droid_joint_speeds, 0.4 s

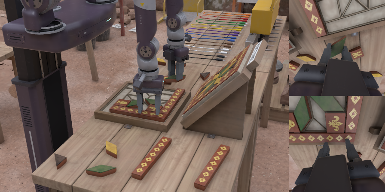R joints -12 53 21 104 1 3 -91, 391 -118 67, 0 0 -100, 98 20 0, 50. L joints -5 40 40 94 0 6 -110, 389 161 78, 0 0 -100, -91 42 0, 33. Torso joints 849. Base. Camera 847 -1184 711, -36 81 -45, 92 39 -3

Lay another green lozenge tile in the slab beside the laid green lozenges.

[0.84, -0.53, 0.98, -0.39, -0.60, -0.07, -0.62, 0.47, -0.56, 0.04, -0.11, 0.22, -0.16, -0.16, 1.34, 1.00, 0.000, 0.000, 0.000, 0.000]
